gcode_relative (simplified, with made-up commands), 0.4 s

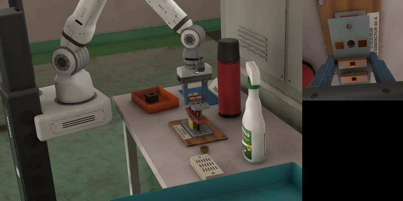R 373 -374 921, -1 0 -100, -98 21 1, 56. Camera -471 -1783 1553, 40 84 -36, 89 -46 -8

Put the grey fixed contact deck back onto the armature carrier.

G91 G1 X-1.6 Y-0.7 Z-5.7 A0.0 B0.0 C0.0 S46.2
